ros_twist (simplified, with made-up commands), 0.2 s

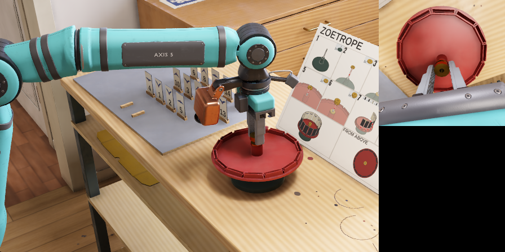R 748 -216 118, -1 0 -100, -8 -100 0, 30. Camera 178 -1332 888, 30 81 -51, 92 -39 -8

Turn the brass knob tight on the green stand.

twist: {linear: {x: 0.002, y: 0.003, z: 0.000}, angular: {x: 0.00, y: 0.00, z: 0.00}}
gripper: {position: 0.040}
